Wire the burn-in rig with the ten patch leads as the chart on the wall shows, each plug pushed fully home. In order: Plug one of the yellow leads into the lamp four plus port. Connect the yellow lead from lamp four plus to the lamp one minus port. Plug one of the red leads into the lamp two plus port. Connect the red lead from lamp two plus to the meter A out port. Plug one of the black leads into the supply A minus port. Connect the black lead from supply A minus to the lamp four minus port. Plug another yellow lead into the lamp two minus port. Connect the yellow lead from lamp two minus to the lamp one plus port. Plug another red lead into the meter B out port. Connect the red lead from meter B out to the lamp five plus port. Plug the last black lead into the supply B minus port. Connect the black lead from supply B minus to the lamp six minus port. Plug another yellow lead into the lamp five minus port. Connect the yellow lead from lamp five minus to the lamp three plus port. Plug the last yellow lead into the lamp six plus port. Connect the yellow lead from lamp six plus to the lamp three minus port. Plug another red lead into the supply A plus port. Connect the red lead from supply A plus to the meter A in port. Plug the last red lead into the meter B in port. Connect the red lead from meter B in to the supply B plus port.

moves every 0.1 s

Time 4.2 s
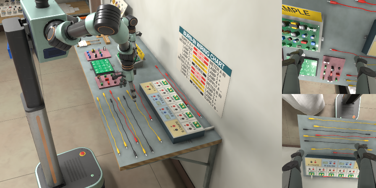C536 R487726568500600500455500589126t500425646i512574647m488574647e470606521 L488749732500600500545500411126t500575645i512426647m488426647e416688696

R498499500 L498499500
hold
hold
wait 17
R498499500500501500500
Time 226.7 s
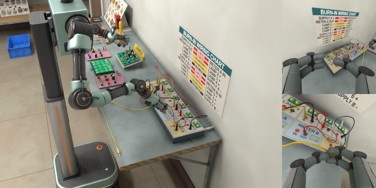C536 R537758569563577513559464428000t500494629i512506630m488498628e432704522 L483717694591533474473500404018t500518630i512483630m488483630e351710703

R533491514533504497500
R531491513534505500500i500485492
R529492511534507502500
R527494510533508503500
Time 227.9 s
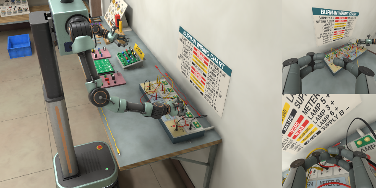C536 R567765582572536559528563428000t500493630i512506631m488499629e451712539 L483717695591533475473500404018t500518630i512483630m488483630e351710703

R501525502500500500500
R499513500
R498503499
hold
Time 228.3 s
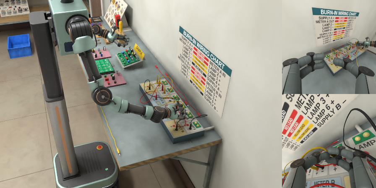C536 R568770582572536559528563428000t500493630i512506631m488499629e454714543 L483717694591533475473500404018t500518630i512483630m488483630e351710703

R499499500
hold
hold
R499500500
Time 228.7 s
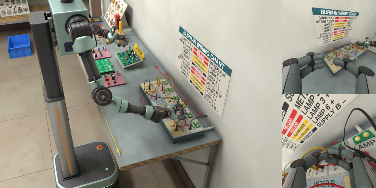C536 R568770582572536559528563427000t500493630i512506631m488499629e454714543 L483717695591533474473500404018t500518630i512483630m488483630e351710703

R498503501502500497500
R497505501505500494500
R498506501504500495500
R500505500
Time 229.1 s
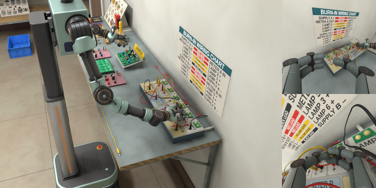C536 R567772582574529560532564430000t500493630i512506631m488499629e455714546 L483717695591533475473500404018t500518630i512483630m488483630e351710703

R504502502
R508500503
R511499504
R511499504
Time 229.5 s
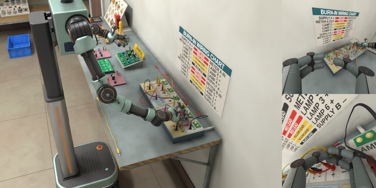C536 R571773584574529561532564430000t500493630i512506631m488499629e460714549 L483717695591533475473500404018t500518630i512483630m488483630e351710703

R506499503
R500499501
R493498498t500505496i500494497m500499499
R487497495t500503498i500495498m500500501
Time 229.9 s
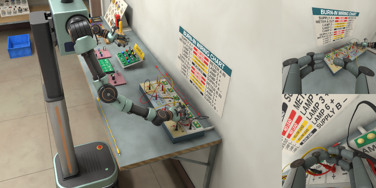C536 R572773584574529560532564430000t500493630i512506631m488499629e460714549 L483717695591533474473500404018t500518630i512483630m488483630e351710703

R487498495
R491498497
R495499499t500505497i500494497m500498499
Rt500506496m500498498
